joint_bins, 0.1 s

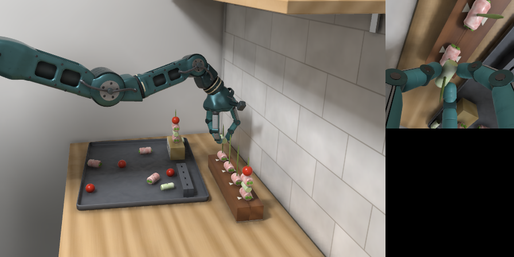R joints -15 58 46 -14 -62 -160, 722 142 124, 9 0 -100, -99 5 -9, 22, tips 0 -21 153, 16 9 152, -16 9 152. Torso joints 692. Base. Camera 355 -980 587, 22 91 -35, 97 -24 1

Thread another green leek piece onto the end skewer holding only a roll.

128 127 122 127 135 130 11 128 128 128 128 128 128 128 128 128 128 128 128 128
